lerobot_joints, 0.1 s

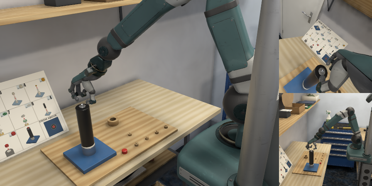R joints -26 13 116 13 14, 527 252 242, -4 14 -99, 97 25 -1, 25, tips 16 18 106, 16 73 108, 6 44 73. Torso joints 655. Base. Camera -250 625 665, 70 -57 -43, -65 -76 -5
{"j1.pos": -25.8, "j2.pos": 13.0, "j3.pos": 116.2, "j4.pos": 13.3, "j5.pos": 14.1, "grip.pos": 26, "thumb_x.pos": 16.4, "thumb_y.pos": 18.4, "thumb_z.pos": 106.4, "index_x.pos": 16.5, "index_y.pos": 73.1, "index_z.pos": 107.5, "middle_x.pos": 6.3, "middle_y.pos": 43.9, "middle_z.pos": 73.5, "t1.pos": 655.2, "forward.pos": 0.0, "left.pos": 0.0, "turn_left.pos": 0.0}

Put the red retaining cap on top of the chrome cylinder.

{"j1.pos": -24.2, "j2.pos": 11.3, "j3.pos": 117.6, "j4.pos": 13.6, "j5.pos": 13.2, "grip.pos": 22, "thumb_x.pos": 16.5, "thumb_y.pos": 21.6, "thumb_z.pos": 106.4, "index_x.pos": 16.5, "index_y.pos": 71.7, "index_z.pos": 107.6, "middle_x.pos": 6.3, "middle_y.pos": 43.9, "middle_z.pos": 73.7, "t1.pos": 655.2, "forward.pos": 0.0, "left.pos": 0.0, "turn_left.pos": 0.0}
